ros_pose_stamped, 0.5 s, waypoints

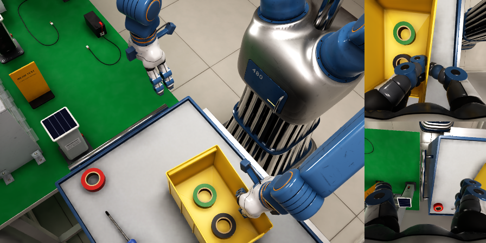R 535 -131 1152, 0 0 -100, 0 100 0, 115, tips 0 -72 116, 15 70 117, -15 70 117. L 530 268 1068, 2 -34 -94, -100 -3 0, 0, tips 0 13 113, 16 -4 118, -15 -9 113. Camera 810 370 1913, -29 -37 -88, -79 61 0
right_pose: {position: {x: 0.5350, y: -0.1313, z: 1.1518}, orientation: {x: 0.000, y: -1.000, z: 0.000, w: 0.001}}
right_gripper: {position: 0.1146}
right_thumb: {thumb_x: 0.0000, thumb_y: -0.0716, thumb_z: 0.1158}
right_index: {index_x: 0.0152, index_y: 0.0704, index_z: 0.1174}
right_middle: {middle_x: -0.0152, middle_y: 0.0704, middle_z: 0.1174}
left_pose: {position: {x: 0.5304, y: 0.2682, z: 1.0685}, orientation: {x: 0.707, y: -0.685, z: 0.127, w: 0.119}}
left_gripper: {position: 0.0000}
left_thumb: {thumb_x: 0.0000, thumb_y: 0.0132, thumb_z: 0.1132}
left_index: {index_x: 0.0156, index_y: -0.0043, index_z: 0.1179}
left_middle: {middle_x: -0.0146, middle_y: -0.0094, middle_z: 0.1134}

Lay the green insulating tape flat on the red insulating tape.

right_pose: {position: {x: 0.5350, y: -0.1317, z: 1.1517}, orientation: {x: 0.000, y: -1.000, z: 0.000, w: 0.000}}
left_pose: {position: {x: 0.5258, y: 0.2161, z: 1.0697}, orientation: {x: 0.812, y: -0.556, z: 0.145, w: 0.100}}
left_thumb: {thumb_x: 0.0000, thumb_y: -0.0008, thumb_z: 0.1042}
left_index: {index_x: 0.0155, index_y: 0.0106, index_z: 0.1079}
left_middle: {middle_x: -0.0155, middle_y: 0.0016, middle_z: 0.1072}
